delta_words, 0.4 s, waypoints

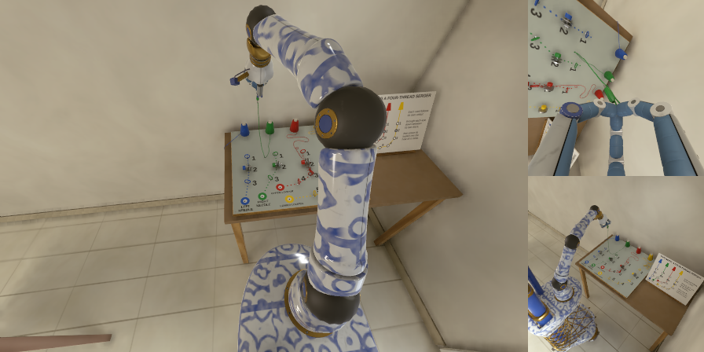R -21 336 672, -7 83 55, -8 -55 83, 0, tips 0 -6 135, 7 4 135, -6 4 136. Base. Head -6 51. Camera 1516, 0 78 62, 100 0 0

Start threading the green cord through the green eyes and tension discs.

R right 0 open 1t500507495i491495494m510493493 B566507499 E501500
